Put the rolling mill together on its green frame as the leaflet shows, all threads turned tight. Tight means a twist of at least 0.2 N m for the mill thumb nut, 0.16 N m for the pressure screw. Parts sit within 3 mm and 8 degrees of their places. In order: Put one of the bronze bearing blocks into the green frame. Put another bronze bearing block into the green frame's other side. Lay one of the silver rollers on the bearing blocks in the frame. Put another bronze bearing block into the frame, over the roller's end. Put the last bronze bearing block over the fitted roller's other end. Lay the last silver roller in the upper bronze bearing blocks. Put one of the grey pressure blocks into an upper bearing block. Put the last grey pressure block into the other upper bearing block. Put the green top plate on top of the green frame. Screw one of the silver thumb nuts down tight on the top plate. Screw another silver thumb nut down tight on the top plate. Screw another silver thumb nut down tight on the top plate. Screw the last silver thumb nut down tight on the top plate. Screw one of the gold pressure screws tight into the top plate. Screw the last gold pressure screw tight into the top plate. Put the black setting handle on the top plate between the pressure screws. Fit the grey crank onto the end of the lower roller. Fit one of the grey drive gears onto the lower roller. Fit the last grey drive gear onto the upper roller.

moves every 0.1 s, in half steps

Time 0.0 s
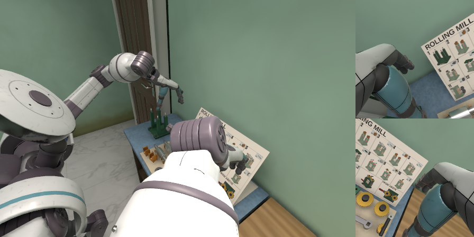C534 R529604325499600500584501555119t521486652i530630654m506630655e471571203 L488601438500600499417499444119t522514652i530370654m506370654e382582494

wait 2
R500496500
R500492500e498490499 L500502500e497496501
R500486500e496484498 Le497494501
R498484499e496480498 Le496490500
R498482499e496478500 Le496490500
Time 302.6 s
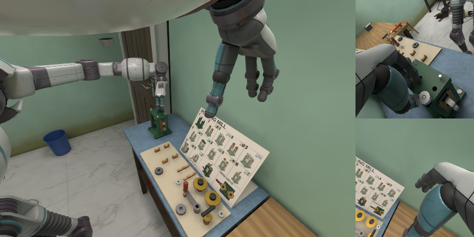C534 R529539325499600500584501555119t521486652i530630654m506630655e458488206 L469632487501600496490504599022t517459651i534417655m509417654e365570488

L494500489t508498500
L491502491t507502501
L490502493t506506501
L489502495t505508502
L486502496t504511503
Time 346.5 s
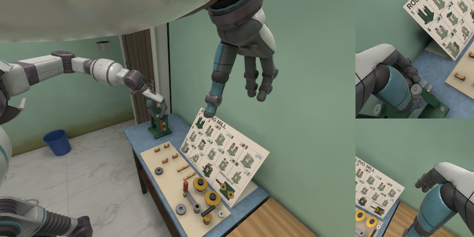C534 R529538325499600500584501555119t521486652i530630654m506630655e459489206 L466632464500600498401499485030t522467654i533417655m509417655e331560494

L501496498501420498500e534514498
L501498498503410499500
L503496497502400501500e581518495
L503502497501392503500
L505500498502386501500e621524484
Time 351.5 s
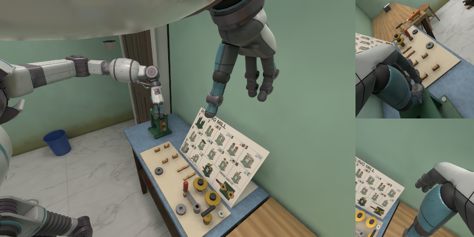C534 R529539325499600500583501555119t521486652i530630654m506630655e459488206 L467632465501600499460502592013t523459653i535423655m508429653e350565492

Lt496474490m500506497
hold
L501500498502506501500
L499498497502516501500
L499498497500518500500e519496497
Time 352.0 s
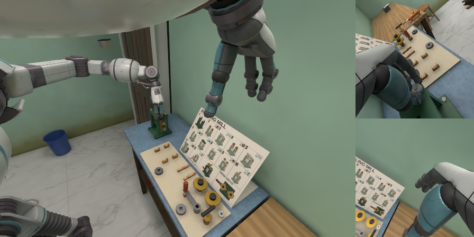C534 R529538325499600500584501555119t521486652i530630654m506630655e459488206 L467632465502600499463501593013t523459653i535423655m508429653e351565492

hold
Li496520493m501505498
hold
hold
L498500499500500500500
hold
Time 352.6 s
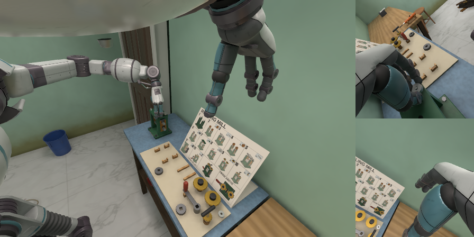C534 R529539325499600499584501555119t521486652i530630654m506630655e459488206 L467632465502600498467502594013t523459653i536423655m509430653e352565492

hold
L499500497
Lt497478492i495518494m500503499
Lt498491497i498508498m500501499
Lt501500500i501500500m500499500
Lt501501500i501500500
Li500499500m500499500
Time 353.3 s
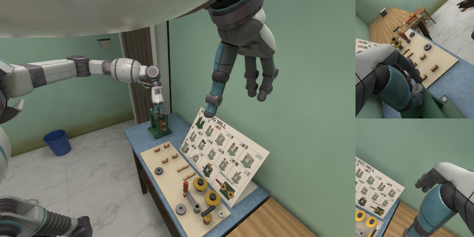C534 R529539325499600500584501555119t521486652i530630654m506630655e459488206 L467632465502600498467502594016t523462653i537421656m509429653e352565492

Lt499500500i499499500m500498500
Lt499501499i500498499m500497500
Lt499505499i499494499m501490500
Lt498508500i499494499m501486501
Li498496500m500487501
Lt499502501i499500500m500496501
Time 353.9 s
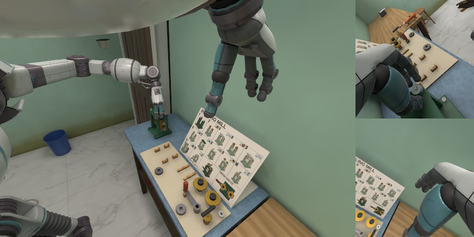C534 R529538325499600500584501555119t521486652i530630654m506630655e459488206 L467632465502600498467502594033t522469653i535415655m509415654e352565492

Li499501500
Lm500503500
hold
hold
L502476496502500501500m500499500
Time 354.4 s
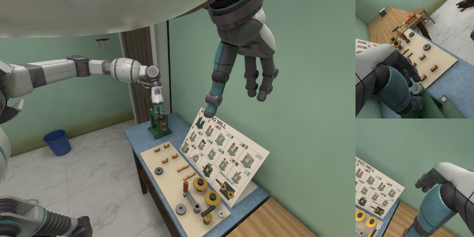C534 R529539325499600500584501555119t521486652i530630654m506630655e459488206 L467632465502600499467502594032t522469653i534416655m509416654e352565492

L508454488502498501500t499500500m500499500
L524456460500484500500e506478501
L539484428500468500500e512488499
L550506408500460500500e519494497
L553512405500458500500e526496496
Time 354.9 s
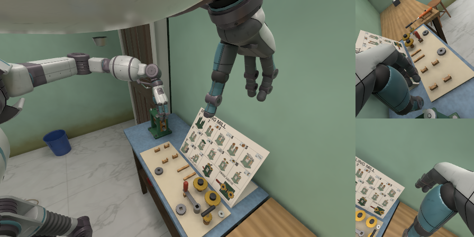C534 R529538325499600499584501555119t521486652i530630654m506630655e459488206 L475627451500600500448500585033t521468653i534416655m509415654e355561492

L555514406499458497500t501500500e530494496
L553514405499458497500e538492493
L552516407499458497500e545490492
L553514405499458497500e554486487
L554516404499458497500e562486484
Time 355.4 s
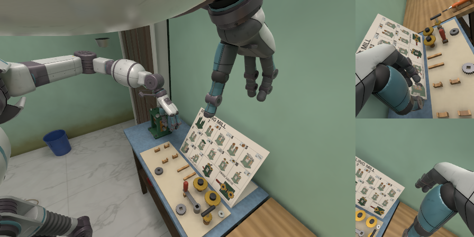C534 R529538325499600499584501555119t521486652i530630654m506630655e459488206 L488631428500600500421500561033t522468653i534416655m509415654e366559490

L554514404499458497500
L553514405499458497500
L553516405501460498500
L553514405502460496500
L554516404502458496500e590526455
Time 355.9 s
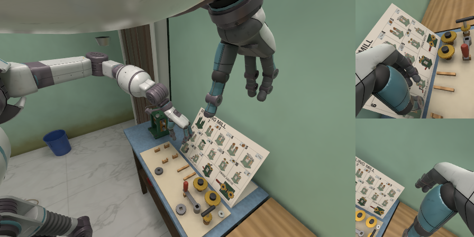C534 R529538325500600499584501555119t521486652i530630654m506630655e459488206 L502634405500600500405500530033t522468653i534416655m509415654e385560483

L553514405501456498500e594530448
L556514404501458498500e596532438
L556516404501458498500e596538431
L556516404501458498500e599534421
L553516405501458498500e597534414
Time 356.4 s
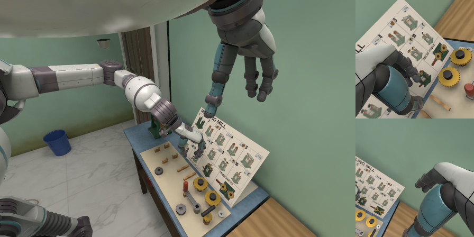C534 R529539325499600499584501555119t521486652i530630654m506630655e459488206 L515638382499600499400499494033t522468653i534416655m509415654e409568467

L555512406502458496500e595530405
L553514405503458499500e592528397
L552518403503458499500e590528387
L554516404503458499500e584526380
L554516404501458498500e578524375
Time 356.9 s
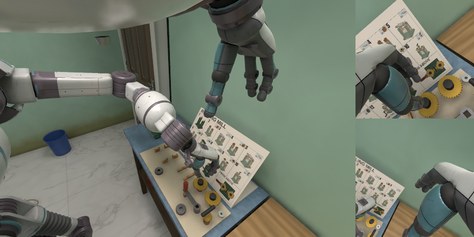C534 R529538325500600499584501555119t521486652i530630654m506630655e459488206 L529642359499600500409499459033t522468653i534416655m509415654e431574442

L553516405501458498500e567544366
L552514407503458499500e557556359
L549516410503460499500e548546357
L546514417503462499500e543522366
L538510436501470498500
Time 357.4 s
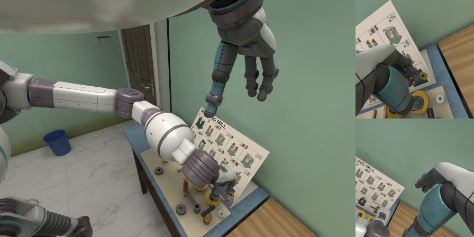C534 R529538325500600499584501555119t521486652i530630654m506630655e459488206 L541645337499600500427499431033t522468653i534416655m509415654e445584409

L525508454501480498500
L512504477501490498500
hold
hold
hold
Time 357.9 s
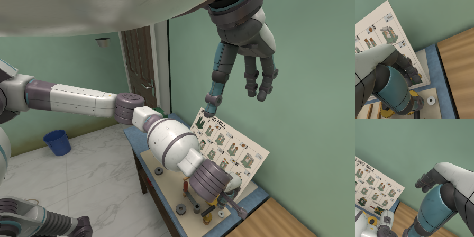C534 R529538325499600499584501555119t521486652i530630654m506630655e459488206 L543646333500600500432500427033t522468653i534416655m509415654e447585398

hold
L501524498
L500552500501500498500
L499578502e491534490
L498586504501500498500e484550486
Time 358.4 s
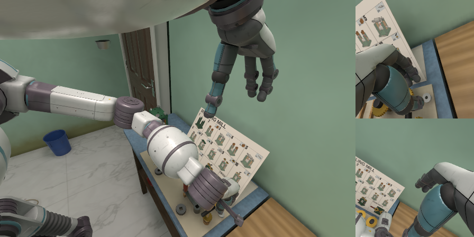C534 R529539325499600500584501555119t521486652i530630654m506630655e459488206 L543657333500600501432500427033t522468653i534416655m509415654e446589397

L498582504e478562481
L497576501e480558482
L500556500501500498500
L500540500
L500520500
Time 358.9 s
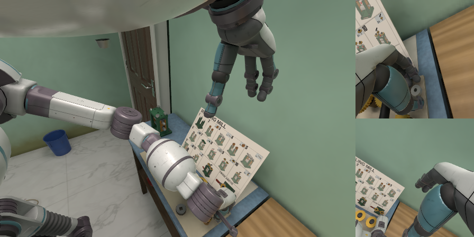C534 R529538325500600500584501555119t521486652i530630654m506630655e459488206 L543672334501600501432501427033t522468653i534416655m509415654e442600393

hold
hold
L500504500t500498500i500502500m500501500
Lt499495500i500506500m500504500
hold
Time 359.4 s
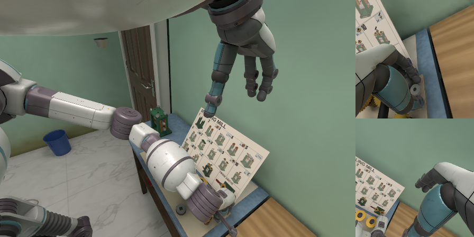C534 R529538325499600500584501555119t521486652i530630654m506630655e459488206 L543672333501600501432501427028t521467654i534419655m509418654e442600393

Lt500495500i500506500m500504500
Lt500494500i500506500m500504501
Lt500493500i500506500m500504501
Lt500492499i500506500m500505500
Lt500491499i500506500m500506500
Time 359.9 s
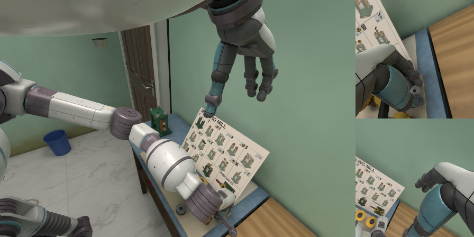C534 R529538325500600500584501555119t521486652i530630654m506630655e459488206 L543672333501600500432501427019t521465655i534427655m509423655e442600393

Lt500494498i499502499m500502499
Lt501490498i499502499m500502499
Lt501486496i499503498m500503497
hold
L502504505i499504499m499504499
